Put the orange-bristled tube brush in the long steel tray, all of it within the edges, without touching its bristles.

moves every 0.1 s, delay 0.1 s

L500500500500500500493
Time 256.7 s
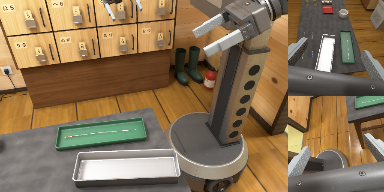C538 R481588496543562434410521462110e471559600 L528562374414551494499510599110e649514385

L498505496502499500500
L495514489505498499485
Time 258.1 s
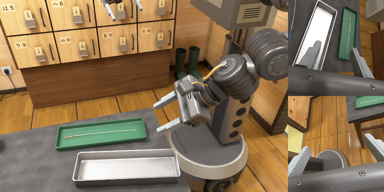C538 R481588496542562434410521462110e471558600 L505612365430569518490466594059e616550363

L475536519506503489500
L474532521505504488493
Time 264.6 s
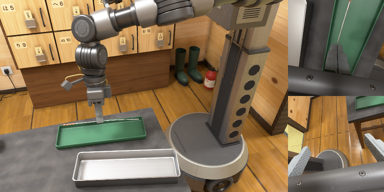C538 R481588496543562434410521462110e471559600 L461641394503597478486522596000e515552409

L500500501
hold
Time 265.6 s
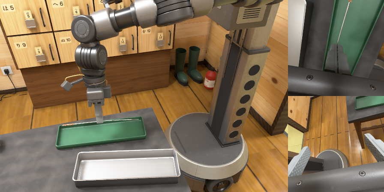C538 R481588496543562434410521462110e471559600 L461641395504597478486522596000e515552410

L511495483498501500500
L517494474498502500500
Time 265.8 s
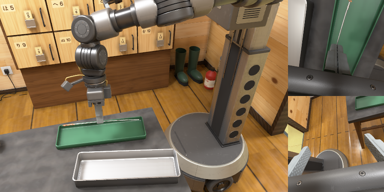C538 R481588496543562434410521462110e471559600 L462641392504597477486523596000e517551406

L521495468497503500500
L523496464497503500500
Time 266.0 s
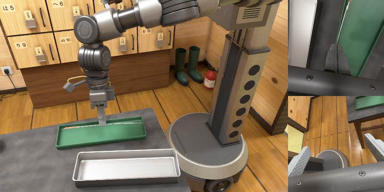C538 R481588496543562434410521462110e471559600 L467640386503597475488525596000e521549400

L523498465497503500500
L523500466497503500500
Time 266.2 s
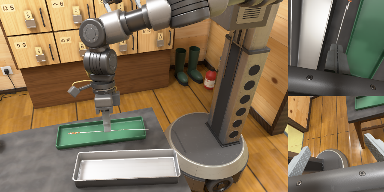C538 R481588496543562434410521462110e471559600 L470639380503596473490527596000e524548397

L522502466497503500500
L520504468497502500500
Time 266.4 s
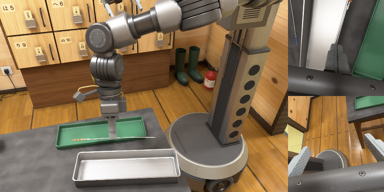C538 R481588496543562434410521462110e471559600 L476639371502595470493530595000e531547389

L517506473497502500500
L513507480
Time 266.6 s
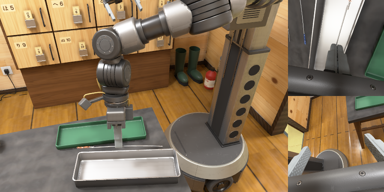C538 R481588496543562434410521462110e471559600 L481640364501595468494532595000e535548385

L509507487498501500500
L505504493
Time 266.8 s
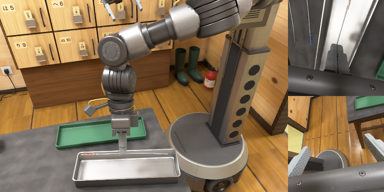C538 R481588496543562434410521462110e471559600 L483642361501595467495533594000e536548384

hold
hold
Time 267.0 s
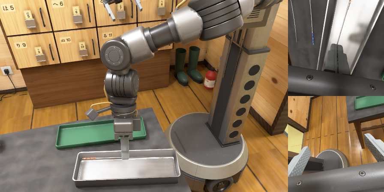C538 R481588496543562434410521462110e471559600 L484643359501594466495534594000e537549383

hold
hold
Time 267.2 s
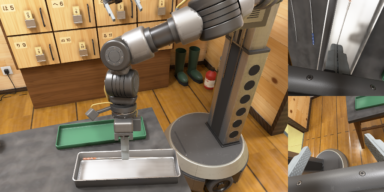C538 R481588496543562434410521462110e471559600 L484643359501594466495534594000e537549383

hold
hold
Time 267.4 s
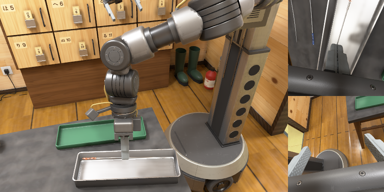C538 R481588496543562434410521462110e471559600 L484643359501594466495534594000e537549383

hold
L500511501
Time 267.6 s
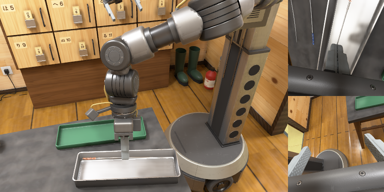C538 R481588496543562434410521462110e471559600 L484643359501594466495534594000e537549383

L500522502
L500527501
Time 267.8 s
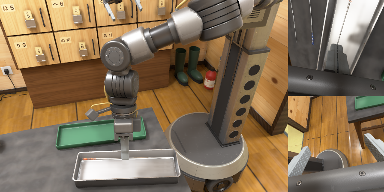C538 R481588496543562434410521462110e471559600 L484646359501594466495534594000e536552384

L499526501500501500500
L500520500
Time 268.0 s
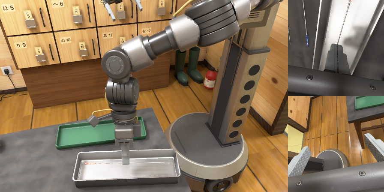C538 R481588496543562434410521462110e471559600 L484652359501594466495534594000e535556385

L501513500e502513500
L501506501
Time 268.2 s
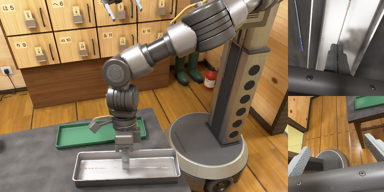C538 R481588496543562434410521462110e471559600 L484656359501594466496534594000e535559386

hold
hold
